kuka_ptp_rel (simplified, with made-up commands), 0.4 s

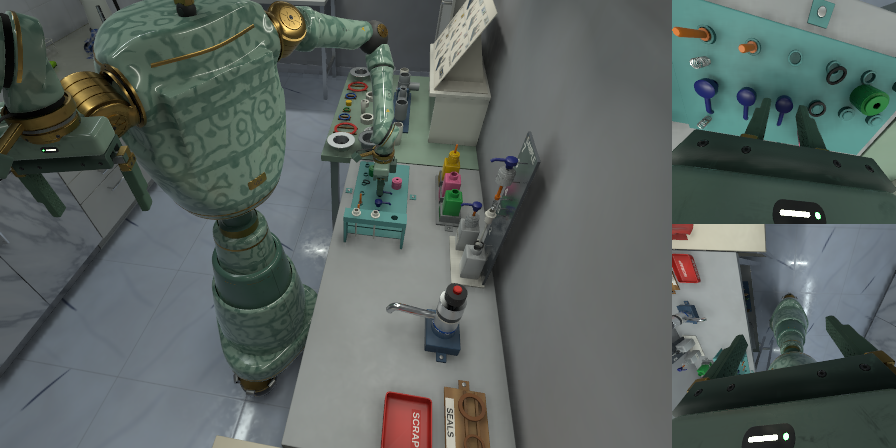R joints 158 78 -118 124 -118 147 -144, 279 -361 522, 0 0 -100, -72 -69 0, 110. L joints 47 73 -96 108 70 -58 -86, 273 394 37, 1 1 -100, -49 87 1, 36. Torso joints 457. Base. Camera 782 -453 880, -44 53 -72, 78 63 -1

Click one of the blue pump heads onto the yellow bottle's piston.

L: PTP_REL {A1 -1.34, A2 -1.93, A3 -0.31, A4 -2.80, A5 -1.42, A6 2.00, A7 -0.37}
